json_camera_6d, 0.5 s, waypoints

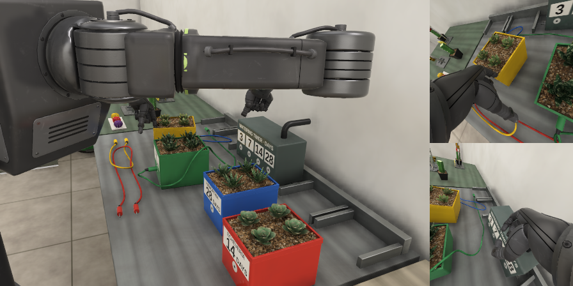R 88 -79 926, -34 81 48, 40 -34 85, 11, tips 14 23 90, 15 56 91, 5 36 62, -8 34 56, -18 33 51. L -211 -44 1034, 6 99 9, -26 11 -96, 60, tips 12 5 105, 14 -98 100, 5 -37 63, -8 -34 55, -18 -33 50. Base. Camera 1300, 1 -92 -38
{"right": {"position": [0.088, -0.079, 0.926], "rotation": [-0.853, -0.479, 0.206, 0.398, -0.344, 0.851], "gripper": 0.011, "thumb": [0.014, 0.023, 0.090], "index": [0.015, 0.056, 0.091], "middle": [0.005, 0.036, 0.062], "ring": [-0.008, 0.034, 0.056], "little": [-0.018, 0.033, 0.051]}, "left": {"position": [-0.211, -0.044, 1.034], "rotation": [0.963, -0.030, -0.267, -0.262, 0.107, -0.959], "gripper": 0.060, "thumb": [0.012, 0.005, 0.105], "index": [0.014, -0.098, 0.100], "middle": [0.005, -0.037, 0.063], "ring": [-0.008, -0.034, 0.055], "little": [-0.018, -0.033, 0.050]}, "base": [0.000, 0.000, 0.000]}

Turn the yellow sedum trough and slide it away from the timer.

{"right": {"position": [0.087, -0.080, 0.925], "rotation": [-0.853, -0.479, 0.206, 0.398, -0.345, 0.850], "gripper": 0.011, "thumb": [0.014, 0.022, 0.090], "index": [0.014, 0.057, 0.092], "middle": [0.005, 0.036, 0.062], "ring": [-0.008, 0.033, 0.056], "little": [-0.018, 0.033, 0.051]}, "left": {"position": [-0.213, -0.041, 1.030], "rotation": [0.964, -0.028, -0.263, -0.260, 0.098, -0.961], "gripper": 0.039, "thumb": [0.012, 0.005, 0.105], "index": [0.012, -0.064, 0.107], "middle": [0.005, -0.037, 0.063], "ring": [-0.008, -0.034, 0.055], "little": [-0.018, -0.033, 0.050]}, "base": [0.000, 0.000, 0.000]}
